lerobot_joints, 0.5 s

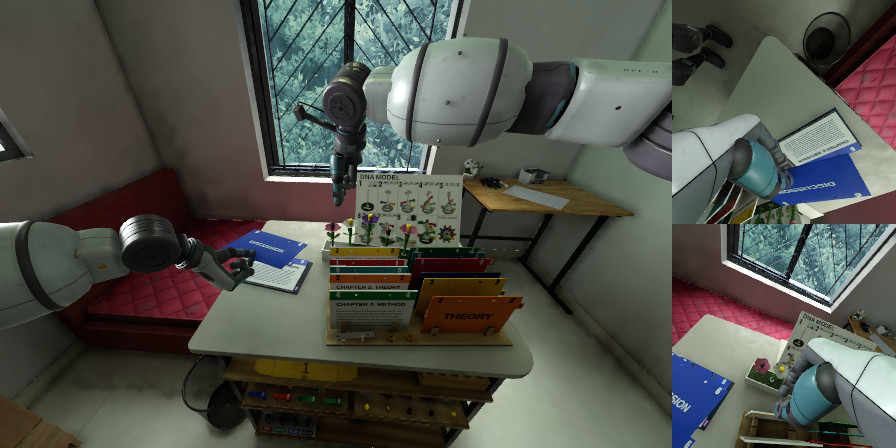R joints 141 29 -98 95 83 -84 86, 786 -12 317, -17 13 -98, 93 -30 -21, 0, tips 21 43 153, 24 73 155, 9 54 93. L joints 117 72 -95 122 -103 42 39, 728 238 161, 86 -44 -25, 35 18 92, 0, tips 23 -51 153, 28 -66 155, 9 -56 79. Torso joints 382. Base. Head 0 32. Camera 242 0 574, 85 0 -53, 0 -100 0
{"right_j1.pos": 140.8, "right_j2.pos": 29.0, "right_j3.pos": -98.0, "right_j4.pos": 95.4, "right_j5.pos": 82.5, "right_j6.pos": -84.1, "right_j7.pos": 86.0, "right_grip.pos": 0, "right_thumb_x.pos": 21.5, "right_thumb_y.pos": 43.3, "right_thumb_z.pos": 153.4, "right_index_x.pos": 24.0, "right_index_y.pos": 73.0, "right_index_z.pos": 154.7, "right_middle_x.pos": 8.9, "right_middle_y.pos": 53.9, "right_middle_z.pos": 92.6, "left_j1.pos": 117.1, "left_j2.pos": 71.6, "left_j3.pos": -95.3, "left_j4.pos": 122.2, "left_j5.pos": -103.1, "left_j6.pos": 41.9, "left_j7.pos": 38.7, "left_grip.pos": 0, "left_thumb_x.pos": 23.1, "left_thumb_y.pos": -51.0, "left_thumb_z.pos": 152.8, "left_index_x.pos": 28.2, "left_index_y.pos": -66.3, "left_index_z.pos": 155.1, "left_middle_x.pos": 8.7, "left_middle_y.pos": -55.9, "left_middle_z.pos": 78.8, "t1.pos": 381.9, "forward.pos": 0.0, "left.pos": 0.0, "turn_left.pos": 0.0, "pan.pos": -0.1, "tilt.pos": 32.0}

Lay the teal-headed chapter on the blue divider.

{"right_j1.pos": 138.3, "right_j2.pos": 32.4, "right_j3.pos": -102.1, "right_j4.pos": 105.3, "right_j5.pos": 66.9, "right_j6.pos": -73.7, "right_j7.pos": 79.2, "right_grip.pos": 0, "right_thumb_x.pos": 21.7, "right_thumb_y.pos": 43.4, "right_thumb_z.pos": 153.4, "right_index_x.pos": 23.7, "right_index_y.pos": 72.9, "right_index_z.pos": 154.7, "right_middle_x.pos": 8.9, "right_middle_y.pos": 54.0, "right_middle_z.pos": 92.7, "left_j1.pos": 115.2, "left_j2.pos": 68.6, "left_j3.pos": -98.0, "left_j4.pos": 122.6, "left_j5.pos": -114.9, "left_j6.pos": 48.7, "left_j7.pos": 54.5, "left_grip.pos": 0, "left_thumb_x.pos": 26.5, "left_thumb_y.pos": -71.1, "left_thumb_z.pos": 144.7, "left_index_x.pos": 28.8, "left_index_y.pos": -45.4, "left_index_z.pos": 146.1, "left_middle_x.pos": 8.8, "left_middle_y.pos": -56.0, "left_middle_z.pos": 78.9, "t1.pos": 380.1, "forward.pos": 0.0, "left.pos": 0.0, "turn_left.pos": 0.0, "pan.pos": -0.1, "tilt.pos": 32.2}
